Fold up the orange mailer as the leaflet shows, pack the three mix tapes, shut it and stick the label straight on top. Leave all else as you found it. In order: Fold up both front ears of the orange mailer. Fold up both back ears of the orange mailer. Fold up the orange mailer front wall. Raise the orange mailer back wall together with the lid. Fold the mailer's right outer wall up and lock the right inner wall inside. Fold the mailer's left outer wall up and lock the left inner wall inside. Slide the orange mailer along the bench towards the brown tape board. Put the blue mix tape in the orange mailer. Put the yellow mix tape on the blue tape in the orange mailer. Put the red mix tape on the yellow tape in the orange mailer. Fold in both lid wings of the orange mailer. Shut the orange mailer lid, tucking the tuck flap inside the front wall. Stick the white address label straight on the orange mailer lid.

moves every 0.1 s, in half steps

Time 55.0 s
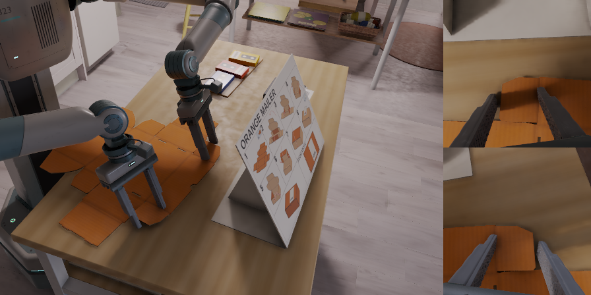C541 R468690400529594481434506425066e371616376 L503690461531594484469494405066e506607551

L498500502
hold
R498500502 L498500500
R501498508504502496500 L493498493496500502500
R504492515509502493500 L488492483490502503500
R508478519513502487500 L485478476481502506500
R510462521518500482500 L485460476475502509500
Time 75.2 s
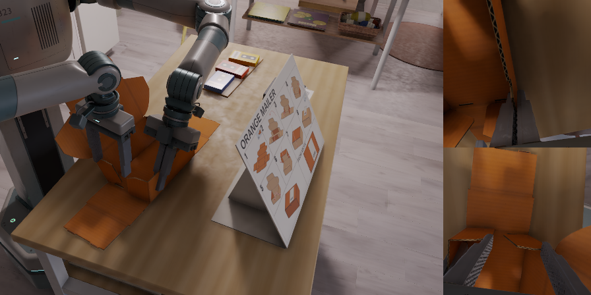C541 R443672422498600502413497549077e372602377 L470685418476588459588501452002e500619529

R541518474500500480500
R535526478504502484500
R522534486505502492500
R513538493504500498497
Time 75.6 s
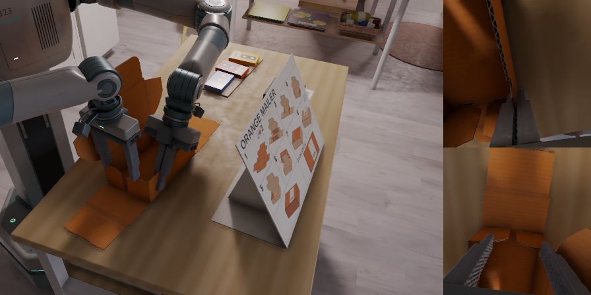C541 R449672419503600506413500550076e371604376 L470685418476588459588501452002e500619529

R504536498502500500500e504518500
hold
hold
hold
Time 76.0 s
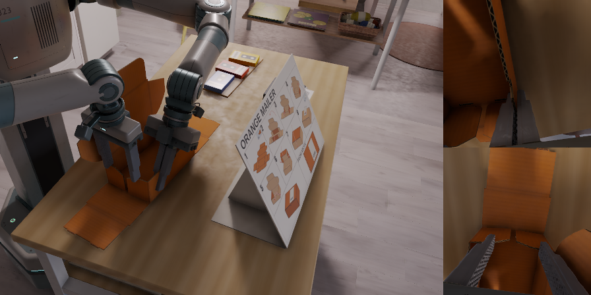C541 R449672419502600507413499549072e371604377 L470685418476588459587501452002e500619529

hold
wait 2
L487502505504504502517
hold
hold
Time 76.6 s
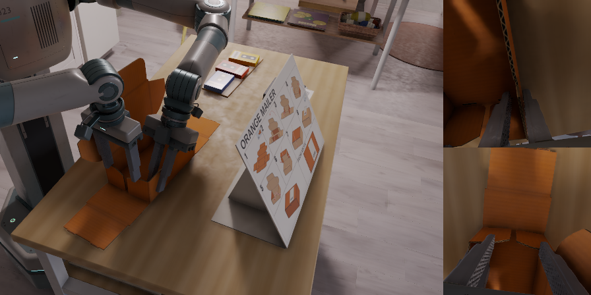C541 R449672419503600507413499549073e371604377 L468685418475588460587502451019e500619528

hold
R496534502 L505480507
L510442517
L520408536
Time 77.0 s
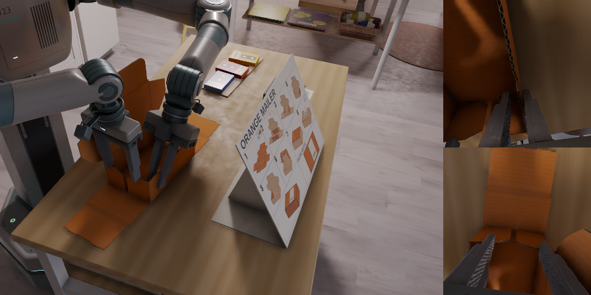C541 R449672419503600507413499549072e371604377 L469682419475588461587503450019e500618529

L532392558500504500500
L538402575500512496500
L541426585503528492500
L539452589503540490500
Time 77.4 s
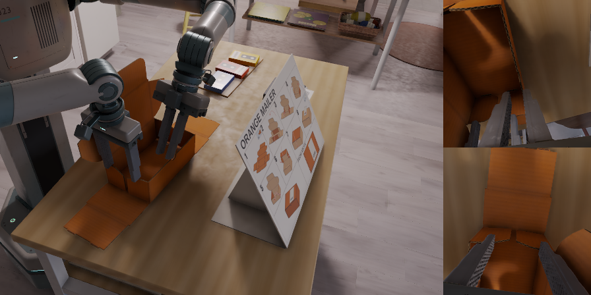C541 R449672419503600507413499549072e371604377 L475666431474589463582501443019e503609539

L538474593505548489500
L538488595506550487500
L540494597506550485500e510488553
L540498597506550485500e508490551
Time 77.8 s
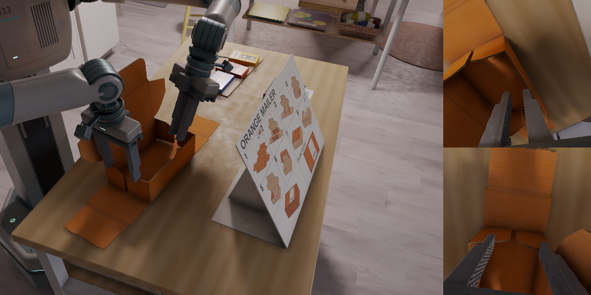C541 R449672419503600507413499549072e371604377 L480664444472592471567497426019e505608548

L540500597506550485500e507486547
L542502597508550485480
L541500599508550485500
L539502599508550485500
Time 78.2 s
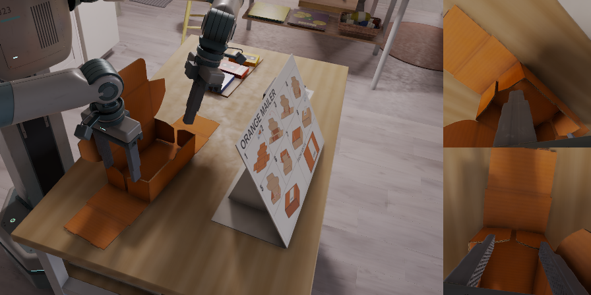C541 R449672419503600507413500549072e371604377 L487664462474595483541495409000e506606557

L539506599506550485500
L536514596506550485500
L534522596506552487500
L530532596507552487500
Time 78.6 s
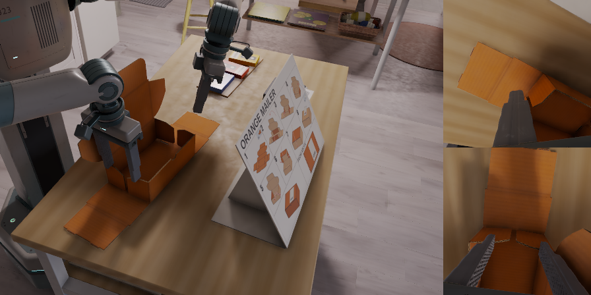C541 R449672419503600507413500549072e371604377 L493666477479597492513495401000e507606566

L528538594508550485500
L524544591506550485500
L522548589506550485500e496508554
L520552589506550485500
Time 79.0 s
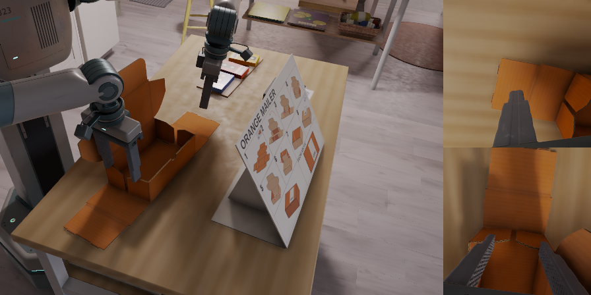C541 R449672419503600507413500549072e371604377 L497673492486599500485498401000e506608575

L521556583506550485500
L518562570506550485500
L514572554506548487500
L510574535505540489500
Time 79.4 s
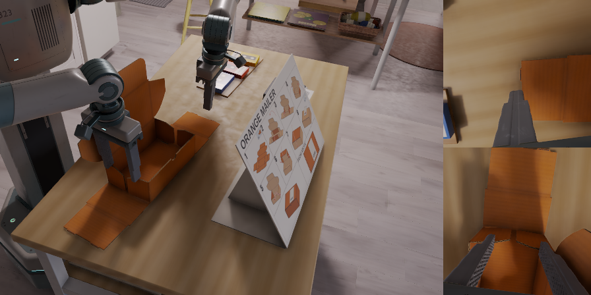C541 R449672419503600507413500549072e371605377 L499683503495600505459502409000e506611584

L506566519505526492500
L503548508503514494500
L500528502
hold
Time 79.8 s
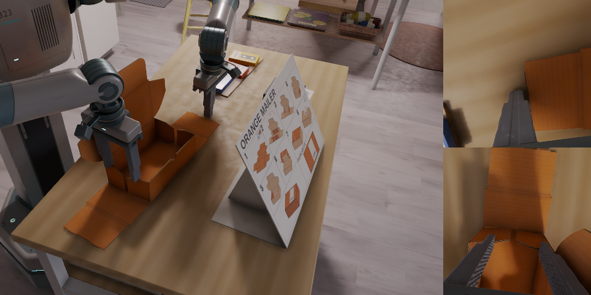C541 R449672419503600507413500549072e371605377 L500691505498600507452505413000e505615584

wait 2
L498502500
L494502499
L491502493
L486500484500498502500
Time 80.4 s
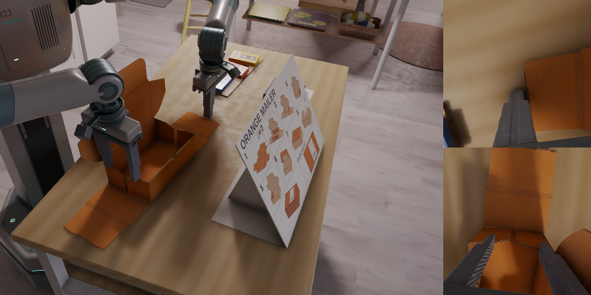C541 R449672419503600506413500549072e371605377 L500691505499600507452505413000e505615584

L486498482
L489494487495500506500
L495484491483500510500
L497470494470500517500
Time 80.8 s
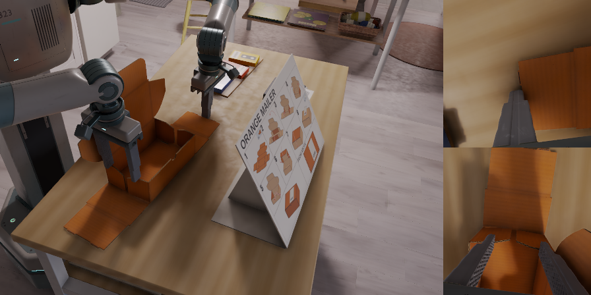C541 R449672419503600506413500549072e371605377 L498690503496600505452502412000e505615584

L495464491461500524500
L493462489459500528500
L492472485459500530500
L488482479459502530500
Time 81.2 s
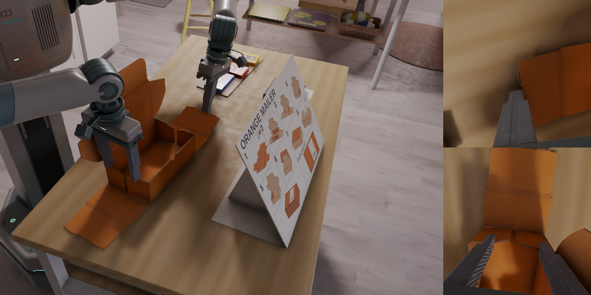C541 R450672419503600506413500549072e371605377 L498685502483597484454478414000e502617597

L483492468457502529500
L477498455457502529500
L467502438463502528500
R496534502 L456502421469504527500e504532480
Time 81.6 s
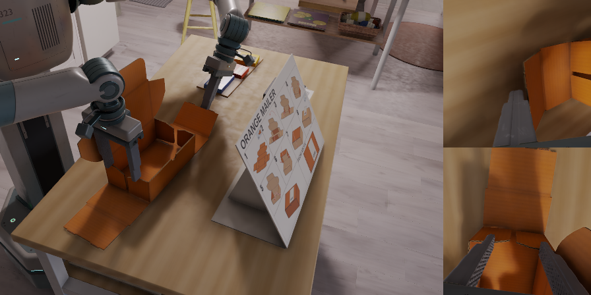C541 R450672419503600506413499549073e371605377 L495684497468588464458453423000e500622604

L460486427486504519500e513514459
L465462436499506512500e518494442
L470438444510506505500e524472424
L470420444516506504520
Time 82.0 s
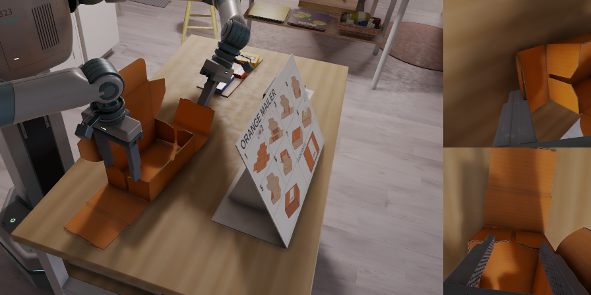C541 R450672419503600506413500549073e371605377 L491680488461584461459447426000e502621597

L466420442518506502500
L462430440516504502537
L466448446
L473454455506500501517
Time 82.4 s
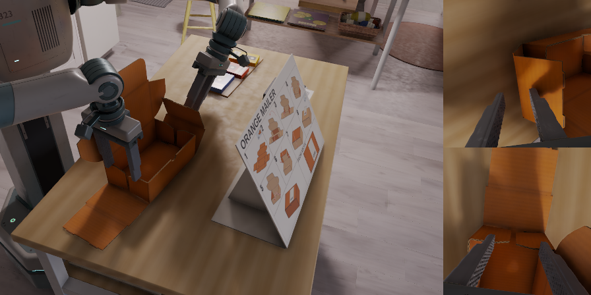C541 R450672420504600507413500549072e371605377 L486669479461587470457454422040e506615584

L473464457
L473474453502500500500
L468486442502500498500
L465496436504500498500
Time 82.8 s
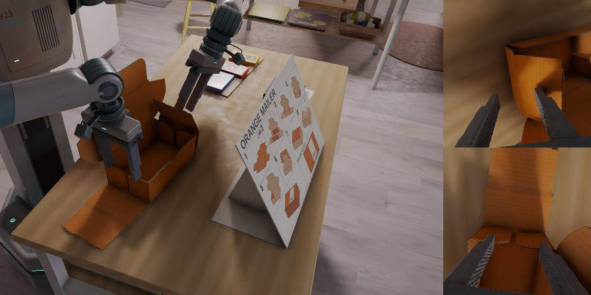C541 R450672420504600507413500549072e371605377 L482664472461587471457455422057e506613576

L465514438504500498500
L468532444504500496500
L477552457e499516450
L481566468504500496500e499522458
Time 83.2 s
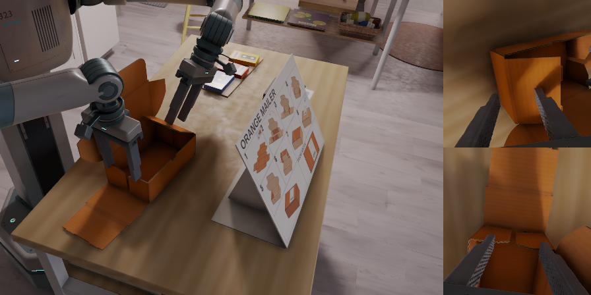C541 R450672420504600507413500549072e371605377 L477668463462589473457457421057e507614566

L488564479515500492500e498508447
L491560487528500485496e496490425
L497554494538500480500e491482402
L500550500545500475494e486472394
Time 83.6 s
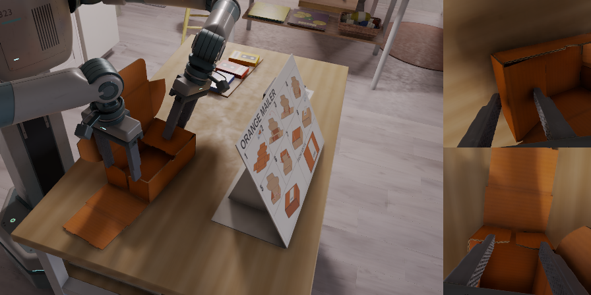C541 R450672420504600507413500549072e371605377 L475677461467593483455469416053e506613556

L502546504547500473500
L503544506547500473495
L507540511543500475500
L510534517537500478494
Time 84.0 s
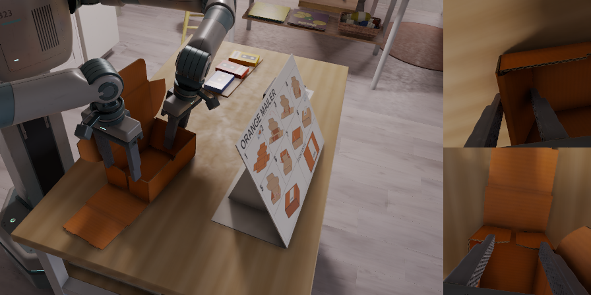C541 R450672420504600507413500549072e371605377 L476684462480598508452497412042e503610539

L512522521526500485500
L512508521515500492486
L510502519
L512504519504500498490
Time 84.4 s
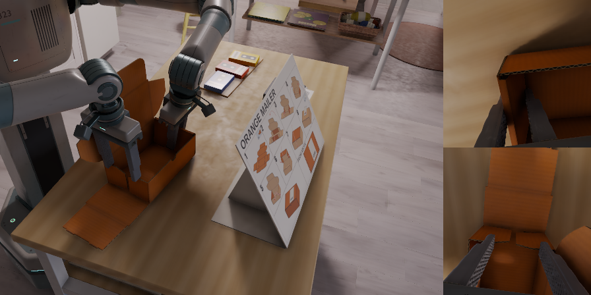C541 R450672419504600507413500550073e371605377 L477686464486598516452507413025e502609535

L509502513502500500490
L505502509496498504490
L502500502491498505492
L502500502489498507494
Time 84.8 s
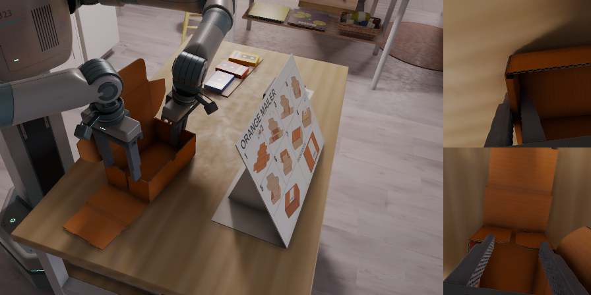C541 R450672419504600507413500550073e371605377 L477686465484598513452503412010e503609539

L504500502494500503495
L504500504498500502500
hold
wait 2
L504510504504498498500
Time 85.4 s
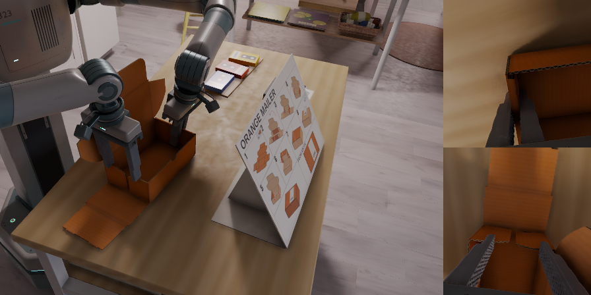C541 R450672420504600507413500550073e371605377 L477686464482598510452500412008e504610541

L505522507511498495500
L505534509515498492500
L507544511517498490500
L507552511517498490500
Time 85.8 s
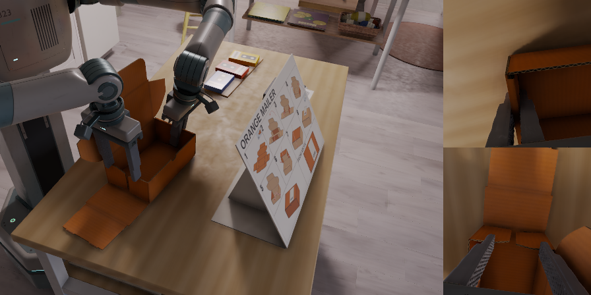C541 R450672420504600507413500550072e372605377 L477686464483598512452502412009e503610539

L507560511
hold
L507558511
L507544511
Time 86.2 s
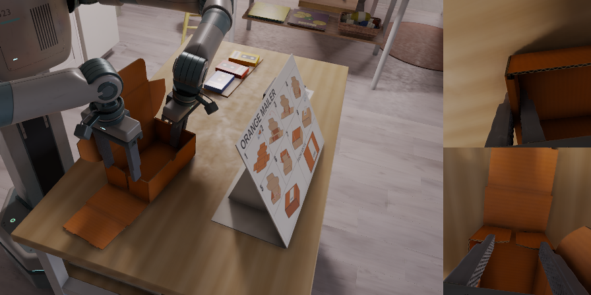C541 R450672420504600507413500550072e372605377 L477687464484598512452503412010e503611538

L505528511515500494517
L505520509
L500484500
L498446498504500496500
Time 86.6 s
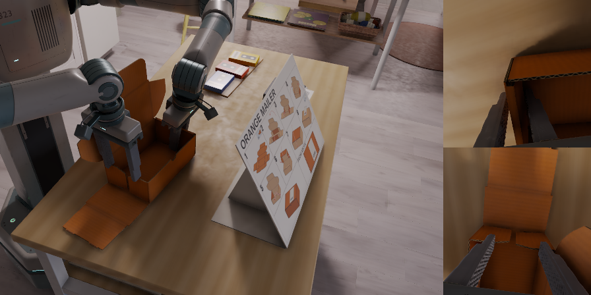C541 R450672420504600507413499550072e371605377 L478689466486597518452509413027e503611536

L498404496500500498497e496440498
L496376496503500494500e491420491
L497376494507500493500
L488416483507500493500
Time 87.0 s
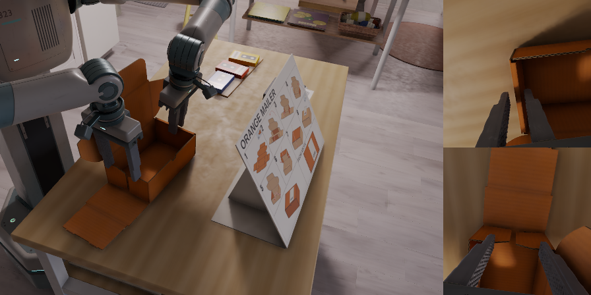C541 R450672420504600507413500550072e371605377 L478673465488598519452511413024e502601535

L485462472
L485494474
hold
L497504494
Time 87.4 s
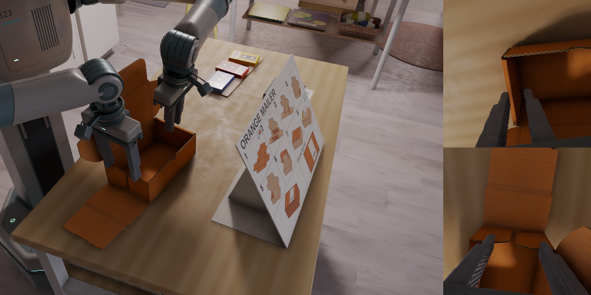C541 R450672420504600507413500550072e371605377 L476669461490597521453513413024e500598530

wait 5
L498502498
hold
L498502496
hold
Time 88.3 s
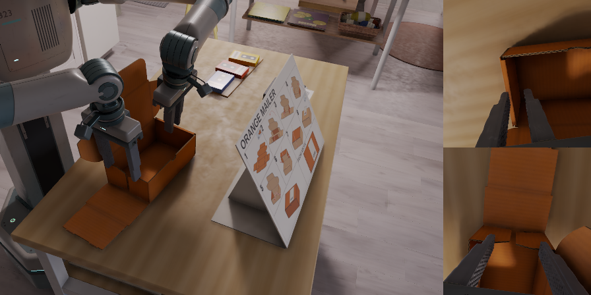C541 R450672420504600507413500550072e371605377 L476669461490597521453513413024e499598530

hold
hold
L502510498502502500500
L502518498
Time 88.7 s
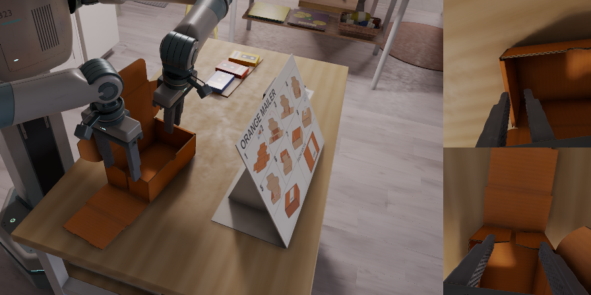C541 R450672420504600507413500550072e371605377 L476669461490597521453513413024e499598530

L502530498
L502534498500502500500
L502542498
R494530497 L504548500
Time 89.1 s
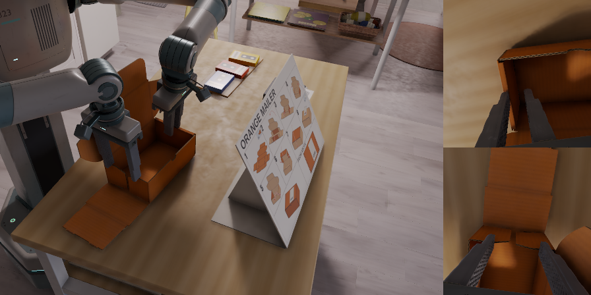C541 R449672420504600507413500550072e371605377 L476671461491597522452514414025e499599529

R497508494 L504550500
R497486488498496500460 L504546500
R493480473496484500460 L504528500
R488476458496468500460 L504508500496500504500
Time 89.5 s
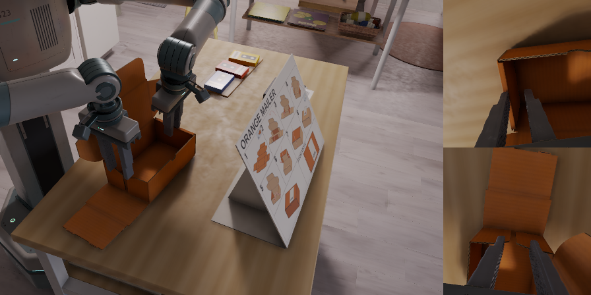C541 R448671417503600507411500546033e371605377 L476671460491597523452516414025e499600527

R485480452498458500460 L502500500483500510500
R481486450498452502500 L502498498468500519500e528516574
R477494449498450502500 L500496498455500523500
R475498449498450502500 L498494498451500527500
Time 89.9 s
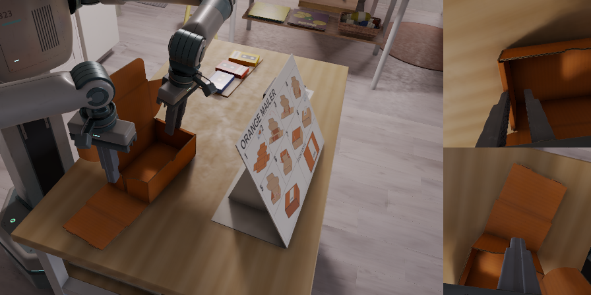C541 R446669409501600506402499522000e367604375 L476670460483598509451499413024e502601536

R473506449498450502500 L498494500451500527500
R471510449498450502500 L498496498453500527500
R471514449498450502500 L498506500459500522500
R471518451500450502500 L498516500470500517500
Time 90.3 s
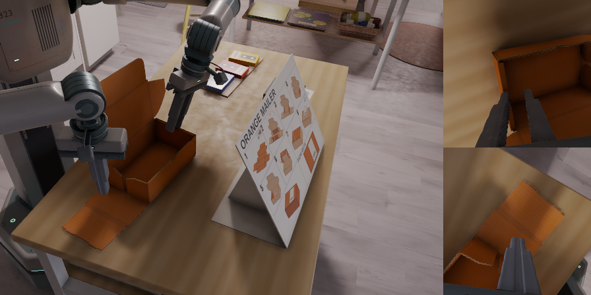C541 R442670402499600505400499498000e362605373 L476669460471595488453475416024e506608553

R471520451500450502500 L498520500
R471522451500450502500 L498520500491500505500
R473524451498450502500
R473524451498450502500
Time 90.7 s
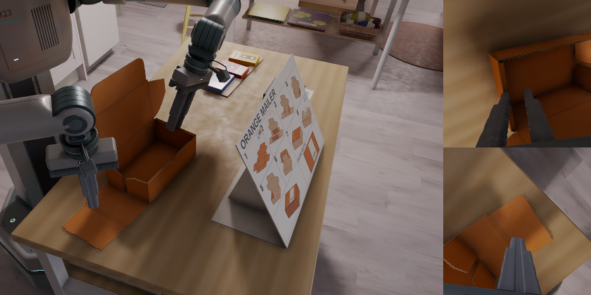C541 R437674393496600504405498467000e358608371 L476669460468593480454466418023e507611558

R473524451498450502500
R473522451498450502500e479504494
R473526451498450502500
R475528455498450502500
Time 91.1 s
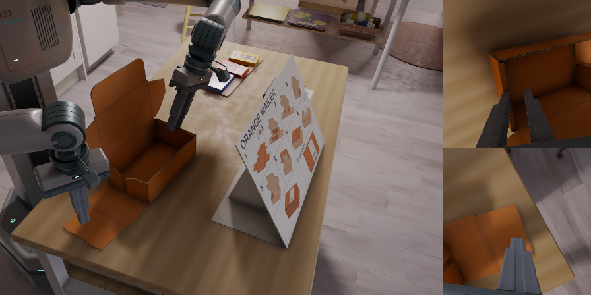C541 R433678385495600502418497443000e354609370 L476669460468593480454466418023e507611558

R478534459498450502500
R482540466500450502500
R487548474500450502500
R490552483500450502500
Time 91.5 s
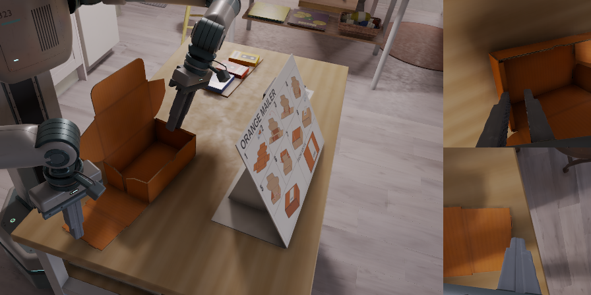C541 R430684380493600500437496423000e351612369 L476669460468593480454466418023e507611558

R495552489498458502500
R497546494498470500500
R498532498498482500500
hold
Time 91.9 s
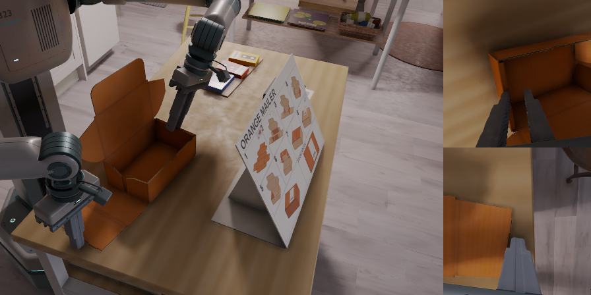C541 R430691379493600498450495413000e351615369 L476669460468593480454466418023e507611558

hold
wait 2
R498502500
R496502500500502500500
R501502506
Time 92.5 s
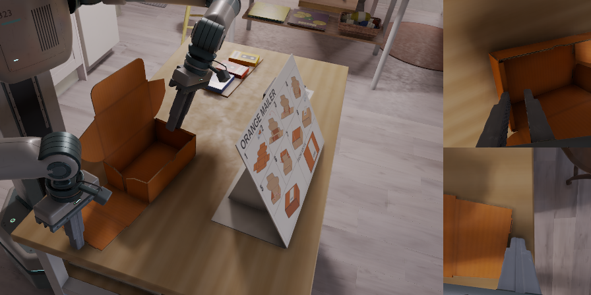C541 R430691379494600498451495413000e350616369 L476669460468593480454466418023e507611558

R504502515
R506500517502502500500
R506496515506500499500
R505484509519500492500
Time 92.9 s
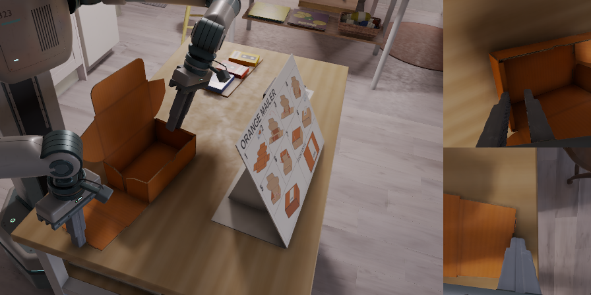C541 R430691380494600499450496413000e351616369 L476669460468593480454466418023e507611558

R505472507530500483500
R507464509541500478500
R509462513545500477500
R510472515547498479500
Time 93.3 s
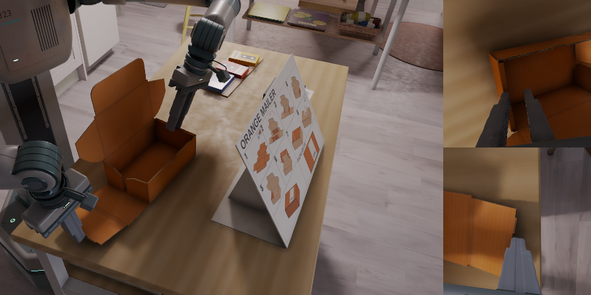C541 R431686381504598519451519415000e344617368 L476669460468593481454467418023e507611558

R512480519547498479500
R519492530549498479500
R527498543549498479500
R537504562544496483500
